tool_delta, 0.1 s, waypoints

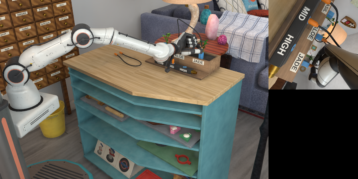R 361 600 1538, 99 13 2, -1 -8 100, 0, tips 23 51 154, 26 78 157, 9 64 88, -14 61 79, -32 59 72. Camera 738, -2 48 88, 100 5 0

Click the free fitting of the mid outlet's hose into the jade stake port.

R525500506500501500501t505523488i504478486m500500500r500500500l500501499
